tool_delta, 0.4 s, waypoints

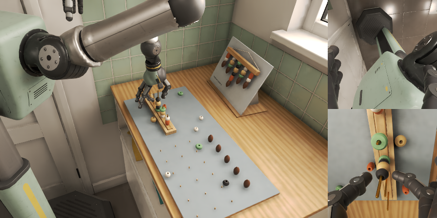R -22 621 854, 9 99 5, -93 10 -36, 31, tips 0 -25 145, 23 85 142, 0 23 146, -23 84 142. L -282 247 783, -10 98 -19, 23 -16 -96, 126, tips 0 76 145, 23 -74 147, 0 -74 147, -23 -74 147. Camera 728, 1 63 78, 100 -1 0

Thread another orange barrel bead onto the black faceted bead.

R482508474497503534510t500495500i500517488m500505500r500518488 L500500500
